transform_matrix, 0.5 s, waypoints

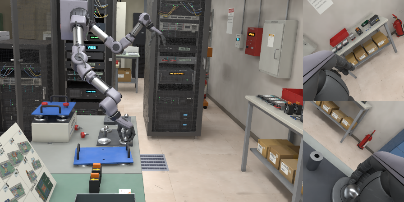R 316 -635 30, 0 1 -100, 100 1 0, 24, tips 15 27 124, 22 66 125, 5 66 125, -12 43 56, -28 40 51. L 604 168 506, 0 0 -100, -100 0 0, 96, tips 15 12 123, 26 -105 124, 5 -106 125, -16 -106 122, -40 -102 103. Base. Camera 185 -2383 668, 15 96 -23, 99 -14 4
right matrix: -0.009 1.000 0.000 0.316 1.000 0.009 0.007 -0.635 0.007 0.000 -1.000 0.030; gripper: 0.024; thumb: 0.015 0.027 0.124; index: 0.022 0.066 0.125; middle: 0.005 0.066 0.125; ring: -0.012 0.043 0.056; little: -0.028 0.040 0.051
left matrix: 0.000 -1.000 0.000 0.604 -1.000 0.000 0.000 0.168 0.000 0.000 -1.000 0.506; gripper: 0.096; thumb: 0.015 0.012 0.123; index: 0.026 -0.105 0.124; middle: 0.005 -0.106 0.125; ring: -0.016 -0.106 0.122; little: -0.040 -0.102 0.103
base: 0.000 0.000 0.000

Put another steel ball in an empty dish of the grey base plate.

right matrix: -0.027 1.000 -0.001 0.316 1.000 0.027 0.006 -0.635 0.006 0.000 -1.000 0.031; gripper: 0.026; thumb: 0.015 0.026 0.124; index: 0.022 0.067 0.125; middle: 0.005 0.067 0.126
